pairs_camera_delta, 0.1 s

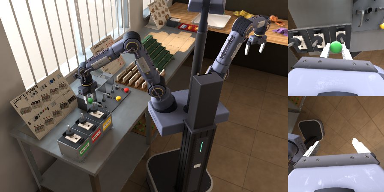R 772 -312 1783, 0 79 62, 95 -18 24, 110. L -332 26 1552, 0 78 62, 62 -49 62, 38. Base. Camera 1232, 0 -79 -62

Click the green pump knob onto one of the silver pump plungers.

R: position x=+0 y=+0 z=+0 | L: position x=-26 y=+32 z=-40 rotation rx=-0.2 ry=-2.3 rz=-2.1 grip=-13 | base forward=+0 left=+0 turn_left=+0.0
